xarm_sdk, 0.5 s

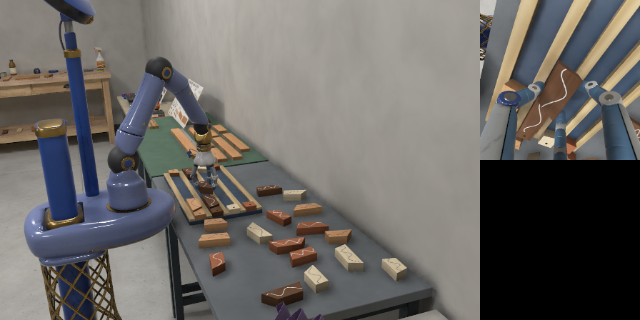R 393 157 81, 0 0 -100, 100 -1 0, 60, tips 0 -36 151, 34 20 151, -33 20 151. Base. Camera -66 -1655 807, 30 90 -32, 94 -33 -3
arm.set_servo_cartesian([393.4, 156.8, 81.4, 180.0, 0.2, 89.6])
arm.set_gripper_position(357)
arm.move_thumb(0.0, -36.2, 150.6)
arm.move_index(33.5, 20.0, 151.1)
arm.move_middle(-32.6, 20.1, 150.7)
base.move(0.0, 0.0, 0.0)

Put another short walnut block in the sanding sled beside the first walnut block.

arm.set_servo_cartesian([393.9, 156.4, 69.7, 179.9, 0.0, 89.5])
arm.set_gripper_position(269)
arm.move_thumb(0.0, -30.6, 149.9)
arm.move_index(31.9, 16.3, 150.8)
arm.move_middle(-30.2, 16.6, 150.0)
base.move(0.0, 0.1, 0.0)
